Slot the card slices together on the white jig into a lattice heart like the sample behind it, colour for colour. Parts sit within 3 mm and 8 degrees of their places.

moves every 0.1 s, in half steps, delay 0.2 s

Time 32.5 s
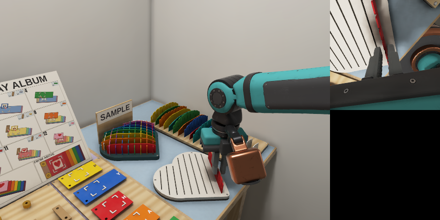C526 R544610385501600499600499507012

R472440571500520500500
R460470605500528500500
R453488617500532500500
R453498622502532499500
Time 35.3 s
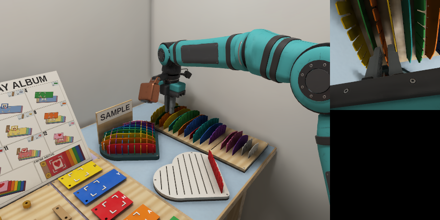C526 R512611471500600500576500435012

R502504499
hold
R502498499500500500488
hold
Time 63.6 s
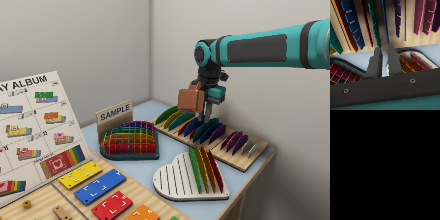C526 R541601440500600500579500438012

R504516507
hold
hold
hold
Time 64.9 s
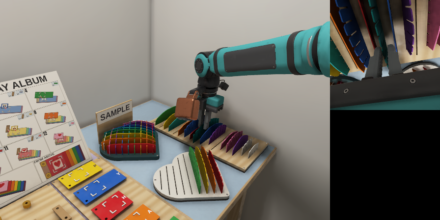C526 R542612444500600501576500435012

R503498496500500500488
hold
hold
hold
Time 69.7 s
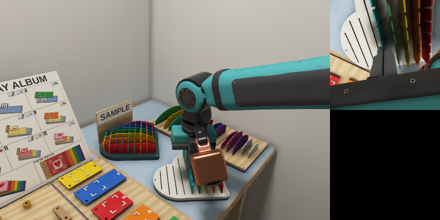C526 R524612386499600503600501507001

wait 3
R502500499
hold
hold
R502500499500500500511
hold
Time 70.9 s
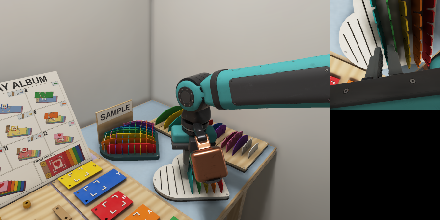C526 R524612386499600501600501507012

hold
R501486497
R503472496
R504444495
R512426498500504500500
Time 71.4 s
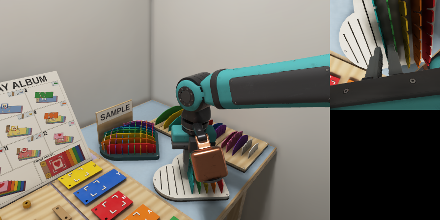C526 R524610386499600501600501507012

R539430513500516500500
R569454529500530500500
R590480543500540500500
R597494546500542500500
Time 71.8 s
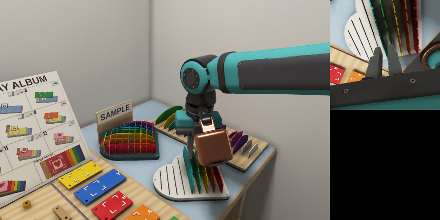C526 R530600388499600501600501499012

R598500548501544497500
R598500548501544497500
R599500550501544497500
R599500550500542500500
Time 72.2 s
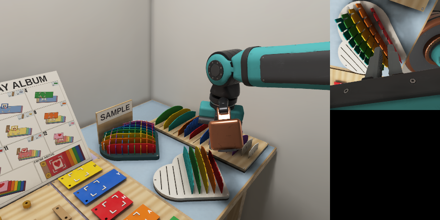C526 R546599397500600501596501472012

R599502550500542500500
R598504548502542499500
R590508543501540497500
R579514538501536497500
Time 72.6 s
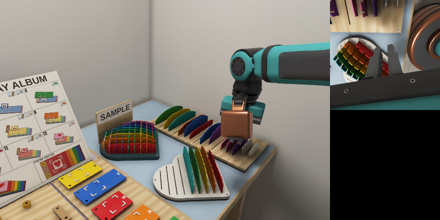C526 R564600406499600500586501449012

R552522527501524497500
R528524515
R510518502
hold
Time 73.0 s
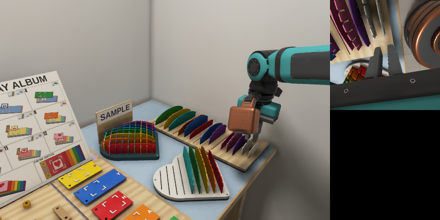C526 R574603411500600500576500435012

R502500499500500500500
hold
hold
hold
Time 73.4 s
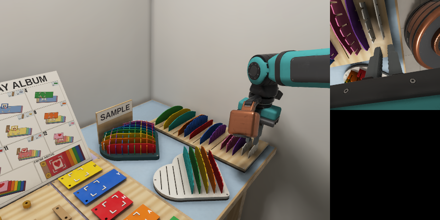C526 R575605411501600500576500435012

hold
hold
R499496498
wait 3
R501508497
R501518497
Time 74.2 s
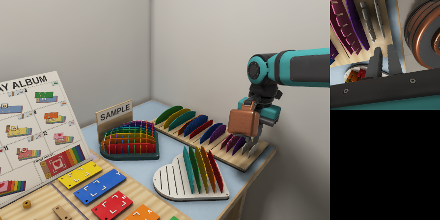C526 R575604411501600500576500435012

R501538497
R499550498
R501558497500502500500
R502552499
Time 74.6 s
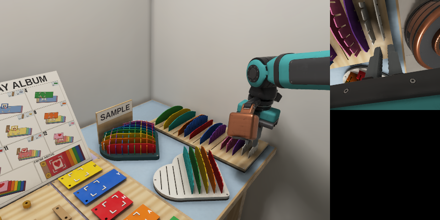C526 R575609411501600500576500435012

R502542499
R501530497
R499516498
hold
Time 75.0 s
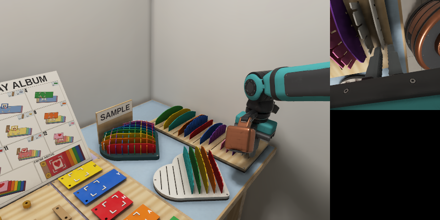C526 R575618411501600500575500434012

hold
R502498499500500500488
hold
hold
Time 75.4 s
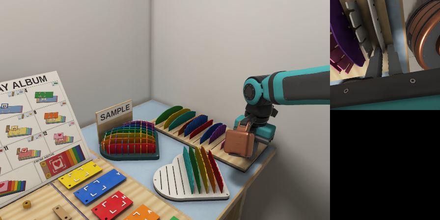C526 R574620411501600500575500434010

hold
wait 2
R501486497
R501470497
R501442497
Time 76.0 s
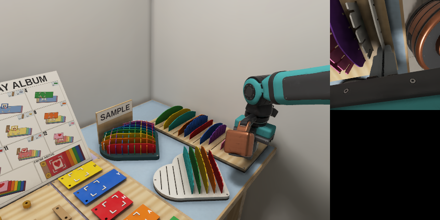C526 R575620411501600500575500434001

R499420498
R491398500501504502500
R475394500500510500500
R446418501500522500500
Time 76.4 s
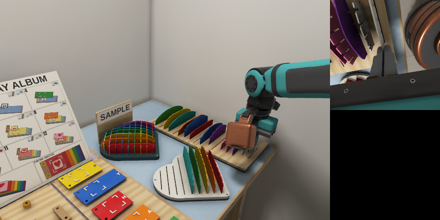C526 R574609411501600500575500434001

R417454501500532500500
R400486503500540500500
R393496502501542502500
R393500502501544502500
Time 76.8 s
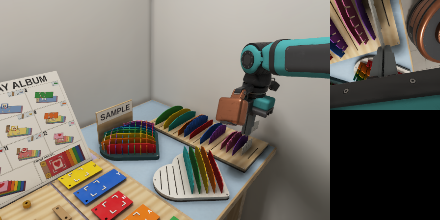C526 R564596412501600500565500424001

R393500502501544502500
R393502502501544502500
R393502502501542502500
R393502502501542502500
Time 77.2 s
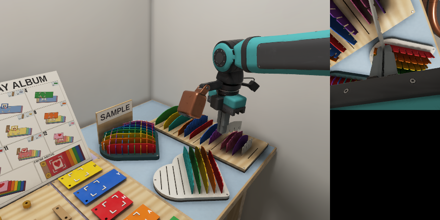C526 R543596413501600501539500408001

R395506503501542502500
R411524502501536502500
R430544501501528502500
R459548499501516502500
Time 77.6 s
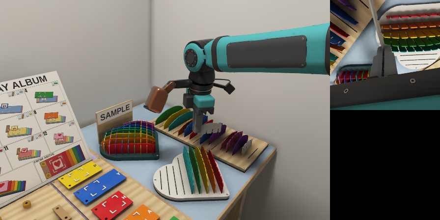C526 R526597413501600501517500401001

R481540499
R496520497499502503500
R501508497
hold
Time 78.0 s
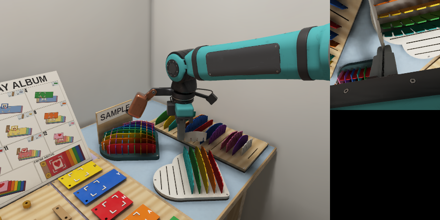C526 R519605413501600501507501400001

hold
hold
R502506499
R502518499
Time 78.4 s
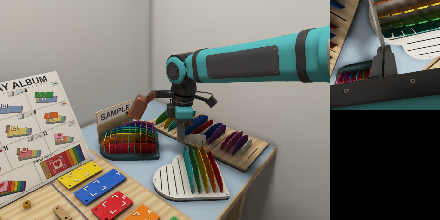C526 R519606413500600500507500400001

R504534498
R504542498
R504540498
R502534499
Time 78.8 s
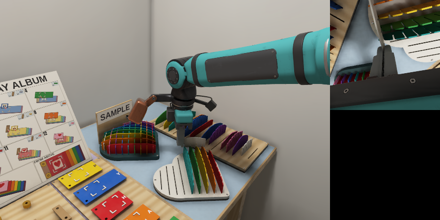C526 R519611413500600500507500400001

R502524499
R501520497
R501510497
hold
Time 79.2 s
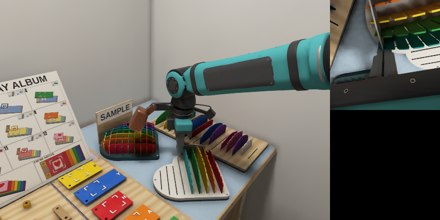C526 R519617414500600500507500400001

hold
R502498499
hold
R502498499500500500511
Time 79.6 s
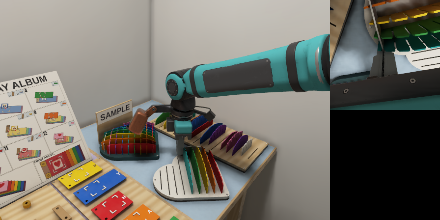C526 R519618413500600500507500400001

hold
hold
hold
hold
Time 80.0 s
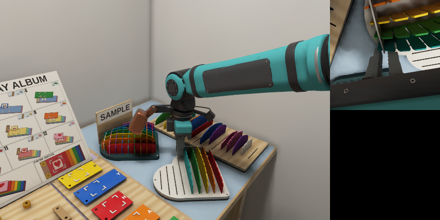C526 R519618414500600500507500400012

hold
R501486497
R499468498
R499438498
R498414501
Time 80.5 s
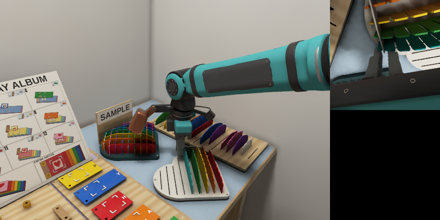C526 R519616413500600500507500400012

R505408518500490500500
R512420536500478500500
R524452558500466500500
R529480568500460500500
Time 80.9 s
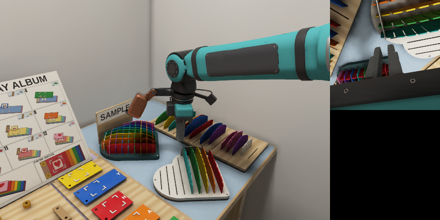C526 R519601416500600500513500401012

R532496574499456498500
R532500574501454497500
R532500574502454499500
R533502575502456499500
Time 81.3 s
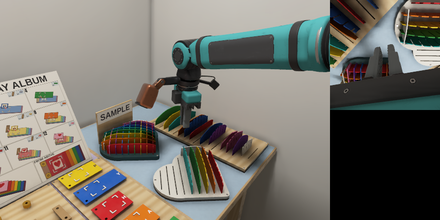C526 R524599429501600500538500408012

R533500575500456500500
R532502574500456500500
R530504570500458500500
R527510560502464499500
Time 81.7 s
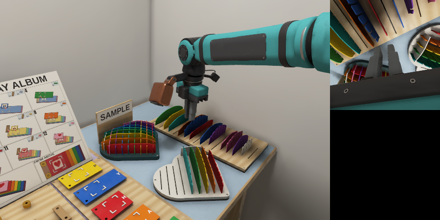C526 R529600443500600500562500422012

R520518542502476499500
R511524521502486499500
R505518506
hold
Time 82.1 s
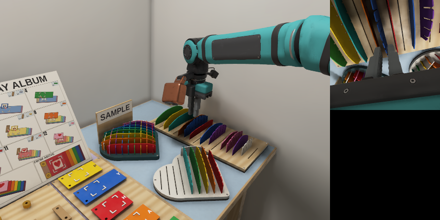C526 R533603451500600501575500434012

hold
hold
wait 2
R502506499
R502516499498500501500
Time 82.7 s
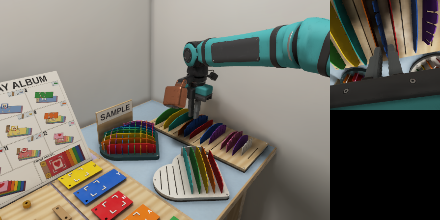C526 R533604452501600501576500435012

R502530499
R502538499
R502536499
R504528498
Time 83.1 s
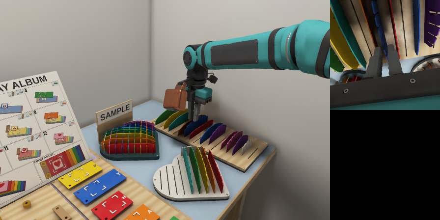C526 R533609452500600500576500435012

R504516498
hold
hold
hold
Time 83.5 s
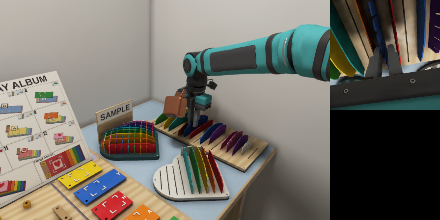C526 R533613452500600500576500435012

R502496499500500500488
hold
hold
hold
hold
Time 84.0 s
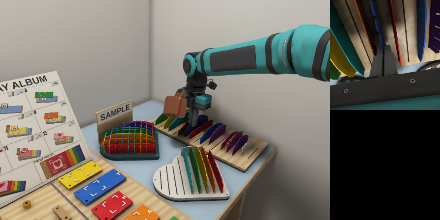C526 R533613452501600500576500435001

hold
R501484497
R501468497
R501438497
R501414497
R499394485501496502500
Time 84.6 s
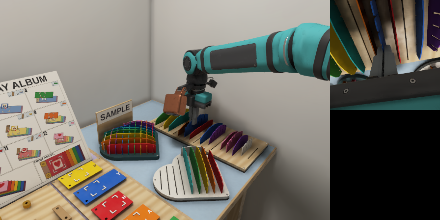C526 R533609452501600500576500435001

R495392464503488501500
R489420427503476501500
R482456397504466498500
R478486376504460498500
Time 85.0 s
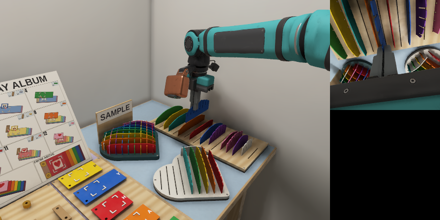C526 R532591446500600501580501440001

R478496372504458498500
R479500371504458498500
R478500372504458498500
R477500370502458499500
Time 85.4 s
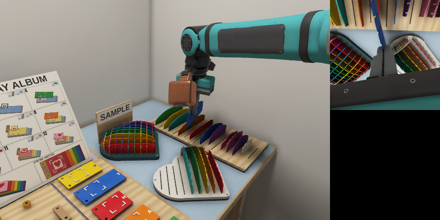C526 R527590422501600504594501465001

R477498370502458499500
R477498370502458499500
R477502374502460499500
R479524387502464499500
